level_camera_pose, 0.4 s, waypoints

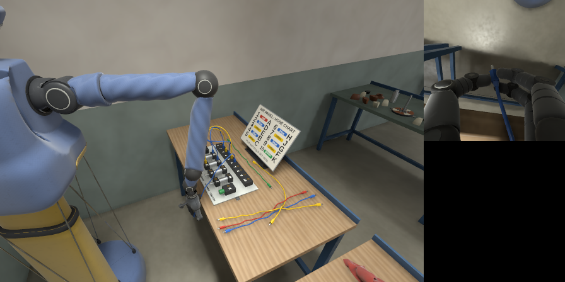R -122 1074 786, 5 100 2, -51 0 86, 5, tips 0 -16 159, 15 13 161, -15 10 160. Base. Camera 1847, -1 57 82, 100 2 0
R469768446505600502449500586005t500500500i500500500m500500500 B500500500

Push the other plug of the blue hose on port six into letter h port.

R469767446505600502449500586001t500502499i500495498m500500499 B500501500
